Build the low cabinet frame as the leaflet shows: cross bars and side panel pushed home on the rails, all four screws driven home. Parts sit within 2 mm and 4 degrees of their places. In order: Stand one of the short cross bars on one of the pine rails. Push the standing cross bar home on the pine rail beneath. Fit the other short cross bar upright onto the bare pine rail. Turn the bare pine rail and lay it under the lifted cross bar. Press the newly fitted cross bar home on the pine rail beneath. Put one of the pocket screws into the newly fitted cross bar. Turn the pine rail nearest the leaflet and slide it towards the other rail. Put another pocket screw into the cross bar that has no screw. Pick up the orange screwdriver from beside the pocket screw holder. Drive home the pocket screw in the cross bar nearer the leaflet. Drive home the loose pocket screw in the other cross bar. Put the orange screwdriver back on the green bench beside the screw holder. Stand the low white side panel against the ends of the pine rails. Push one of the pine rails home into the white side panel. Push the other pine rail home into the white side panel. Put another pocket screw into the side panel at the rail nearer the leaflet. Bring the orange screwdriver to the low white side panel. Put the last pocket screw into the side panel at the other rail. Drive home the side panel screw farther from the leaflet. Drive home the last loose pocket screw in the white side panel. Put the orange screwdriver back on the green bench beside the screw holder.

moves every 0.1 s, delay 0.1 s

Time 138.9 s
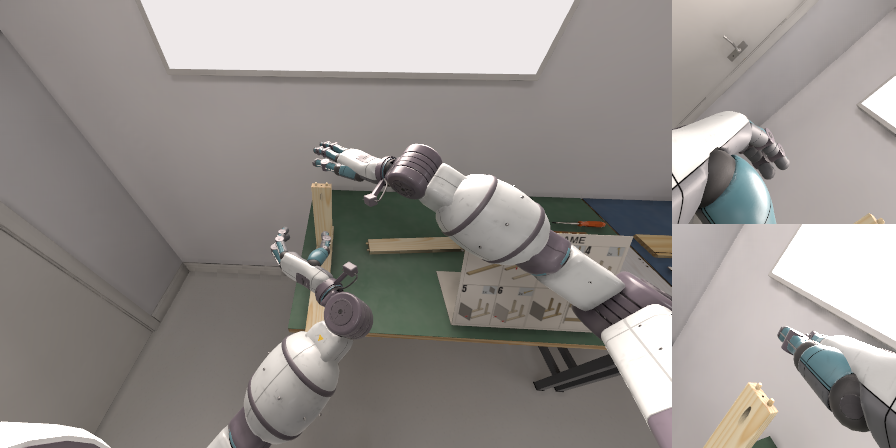C546 R502604388473589537445455570035t573628591i538677619m506690626e624601293 L478623357503515599600501497086t521495653i534389654m509389654e429661232 E502546

B490463507
B490462507
B490461507
B490460508
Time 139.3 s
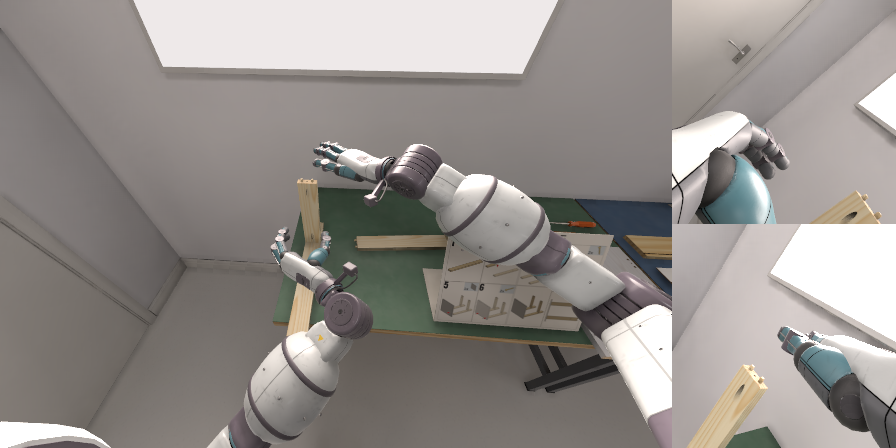C546 R502604388473589537445455570035t573628591i538677619m506690626e624601293 L478623357502515599600501497086t521495653i534389654m509389654e428661232 E502546

B490460508
B490461507
B490464506
B491467506
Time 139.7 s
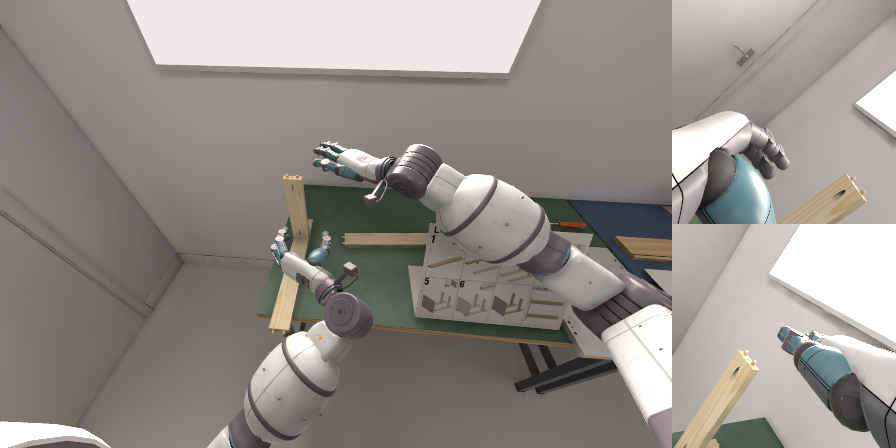C546 R502604388473589537445455570035t573628591i538677619m506690626e624601293 L478623357502515599600501497086t521495653i534389654m509389654e428661232 E502546

B492470506
B493473505
B494478504
B496483503
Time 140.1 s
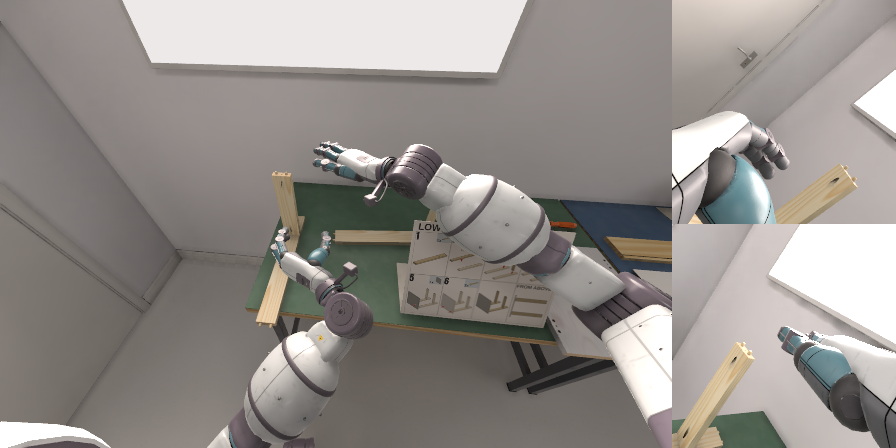C546 R502604388473589537445455570035t573628591i538677619m506690626e625601293 L478623357502515599600501497086t521495653i534389654m509389654e429661232 E502546

B497488503
B499493502
hold
hold
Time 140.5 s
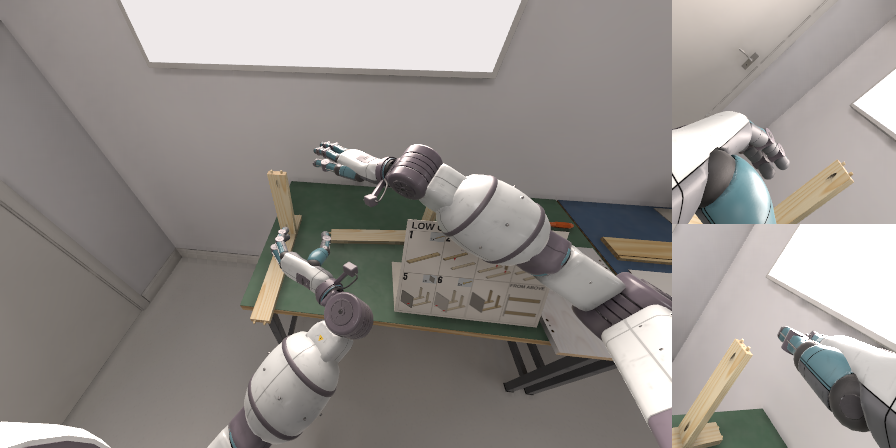C546 R502604388473589537445455570035t573628591i538677619m506690626e625601293 L478623357502515599600502497086t521495653i534389654m509389654e429661231 E502546

hold
hold
hold
Rt500500501
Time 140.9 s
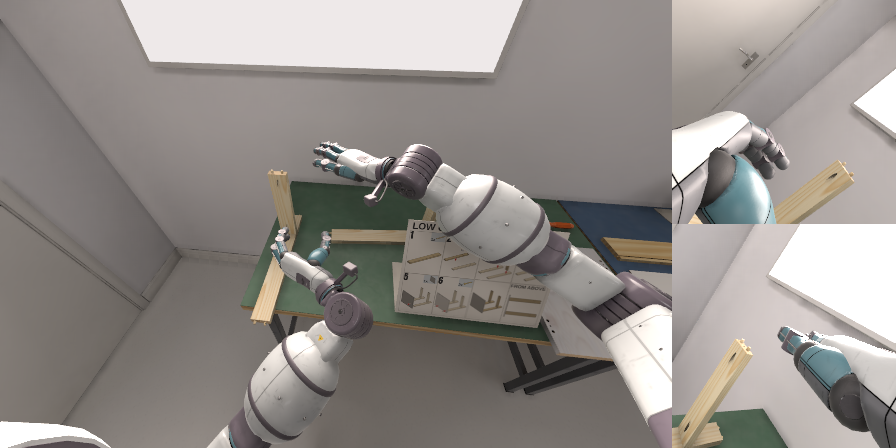C546 R503604388473589537445455570035t573628591i538677619m506690626e626601293 L478623357502515599600501497086t521495653i534389654m509389654e430661231 E502546

Rt510492504i497494507m500490509
Rt526464523i492486515m499449529
Rt517429545i487467527m500390514
Rt481398557i488459527m502381467
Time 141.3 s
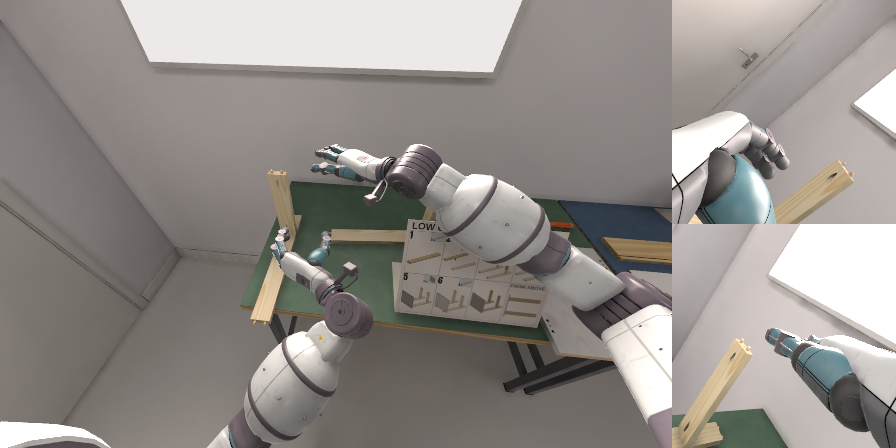C546 R502604388473589537445455570033t591611602i532669629m505660647e626601293 L478623357502515599600501497086t521495653i534389654m509389654e430661231 E502546

Rt431395543i492467519m503417444
Rt434424519i497481508
Ri499494502
Rt486482496m501498492
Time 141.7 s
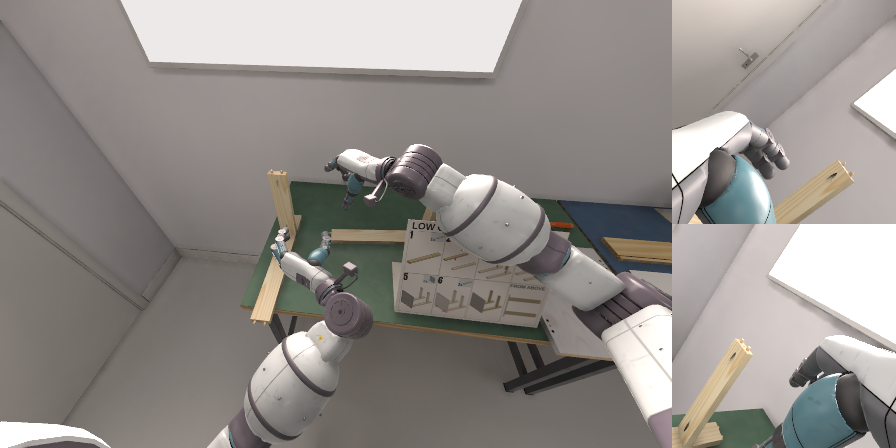C546 R502604388473589537445455570073t535497655i522628653m508555599e626601293 L478623357502515599600501497086t521495653i534389654m509389654e430661231 E502546

Rt490493498m501500494
Li499499501m500501500
Lt500504501i496495501m498514498
Lt501511501i493488501m497538480
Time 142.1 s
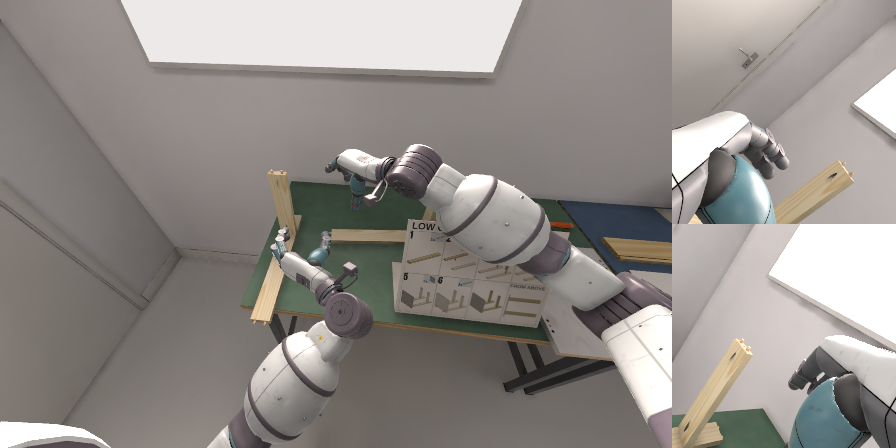C546 R502604388473589537445455570083t522487652i522626654m509555593e626601293 L478623357502515599600501497087t521495653i533388655m509389654e430661231 E502546

Lt501516499i492489499m499553452
Lt500514498i492488497m501540445
Lt500508498i494494497m502519461
hold
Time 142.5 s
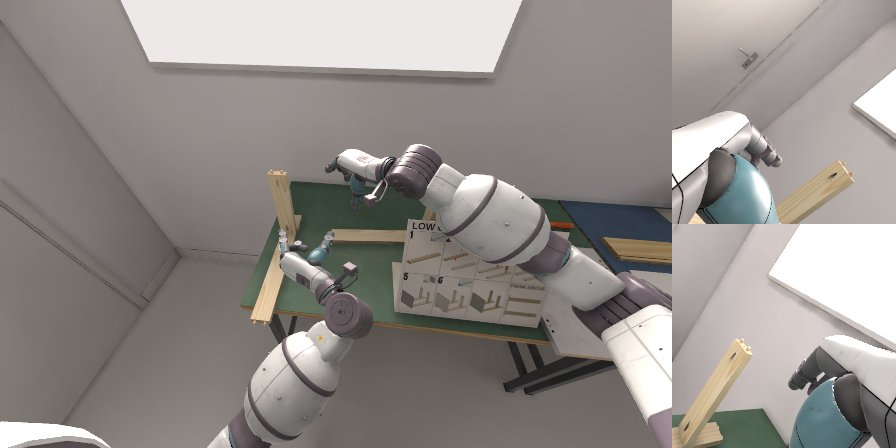C546 R502604388473589537445455570083t522487652i522626654m509555593e626601293 L478623357502515599600501497081t521512652i524377655m508444603e430661231 E502546

Lm500501494
Lm500500497
R501500500t500505501i499498500 Lt500493501i500501500
R510497503501500499500t500509501i499495500 L498503499500503504500t500490501i500505500
R522493506501500498500t500511501i500492500 L496506499499506509500t500488501i500508500
